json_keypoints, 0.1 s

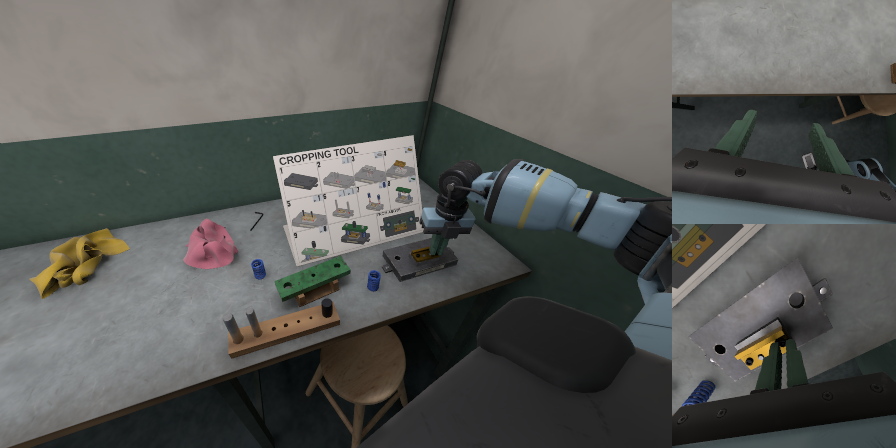R 450 -531 62, -1 0 -100, -53 -85 0, 8. L 461 330 146, 42 -20 -89, -44 -90 0, 68. Base. Head -32 39. Camera 176 -45 546, 66 -41 -63, -53 -85 0
{"right": {"points": [450.4, -531.3, 181.7, 457.1, -519.1, 61.7, 442.4, -542.6, 61.7]}, "left": {"points": [411.3, 354.0, 252.4, 442.0, 290.2, 146.0, 480.7, 369.1, 146.1]}, "base": [0.0, 0.0, 0.000], "head": [-0.558, 0.682]}

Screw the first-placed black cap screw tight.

{"right": {"points": [450.4, -531.3, 181.7, 461.3, -512.8, 61.7, 438.3, -548.9, 61.7]}, "left": {"points": [411.3, 353.9, 252.5, 442.0, 290.1, 146.1, 480.7, 369.0, 146.2]}, "base": [-0.1, -0.2, 0.000]}
